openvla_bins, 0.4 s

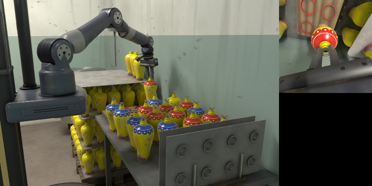R 71 -107 1567, 12 92 36, -79 -13 59, 21. Base. Camera 504, -1 -97 -23

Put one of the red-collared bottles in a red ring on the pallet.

139 136 141 128 128 128 0 128 128 128
